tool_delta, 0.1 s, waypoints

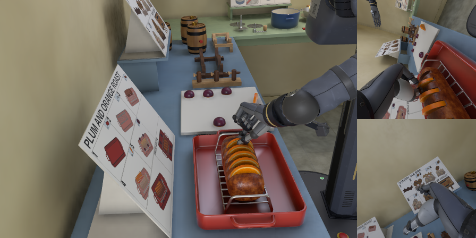R 134 161 1424, -53 35 -77, -83 -5 55, 96, tips 15 -12 123, 21 106 124, 4 106 125, -13 107 122, -28 104 102. L 132 482 725, -58 81 11, -1 13 -99, 0, tips 17 -35 124, 17 -53 126, 7 -44 64, -10 -42 57, -22 -41 52. Base. Camera 591, -3 50 87, 100 6 0

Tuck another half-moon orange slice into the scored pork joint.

R499500500 L502500502t502492498i501508497m500500500r500501500l501501501 B500500500
